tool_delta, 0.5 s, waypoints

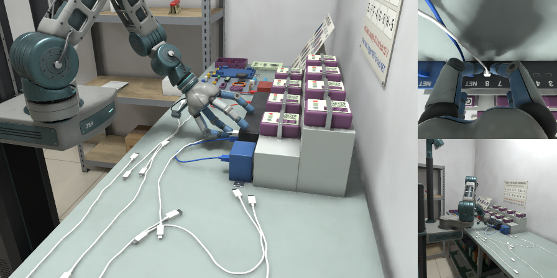R 58 423 945, 68 71 -17, 66 -50 56, 89, tips 0 -25 156, 21 0 159, 0 83 158, -87 0 158. Base. Camera 1276, 0 44 90, 100 1 0

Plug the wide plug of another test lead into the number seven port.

R500500498500500500499t500500501i503500499m500500500r500500500 B500500500
